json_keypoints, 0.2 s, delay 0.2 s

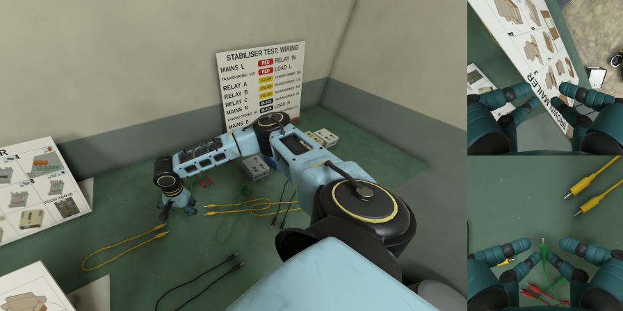R 469 -160 43, 2 -1 -100, 83 56 1, 33, tips 19 -24 109, 19 24 109, -19 9 130, -19 -13 131. L 459 332 331, 0 0 -100, -67 74 0, 32, tips 19 24 109, 19 -24 109, -19 -17 131, -19 16 131. Base. Head -46 44. Camera 111 -59 627, 50 -52 -69, -72 -70 0
{"right": {"points": [466.1, -159.0, 163.0, 447.3, -174.9, 42.7, 490.8, -145.6, 43.5], "thumb": [18.6, -24.3, 108.9], "index": [18.6, 24.4, 109.3], "middle": [-18.6, 9.2, 130.0], "ring": [-18.6, -13.5, 130.8]}, "left": {"points": [459.8, 332.5, 450.9, 441.7, 351.5, 331.0, 476.6, 313.2, 330.9], "thumb": [18.6, 23.8, 109.4], "index": [18.6, -24.1, 109.1], "middle": [-18.6, -16.5, 130.7], "ring": [-18.6, 16.3, 130.6]}, "base": [0.0, 0.0, 0.000], "head": [-0.799, 0.760]}

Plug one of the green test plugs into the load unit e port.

{"right": {"points": [356.4, -96.9, 157.0, 335.6, -113.0, 37.0, 378.0, -82.0, 36.9], "index": [18.6, 24.5, 109.4], "middle": [-18.6, 1.0, 126.0], "ring": [-18.6, -5.2, 127.6]}, "left": {"points": [459.7, 332.5, 450.9, 441.8, 351.7, 331.0, 476.7, 313.3, 330.8], "thumb": [18.6, 24.0, 109.5], "index": [18.6, -24.4, 109.3], "ring": [-18.6, 16.2, 130.6]}, "base": [0.1, 0.0, 0.000], "head": [-0.797, 0.760]}
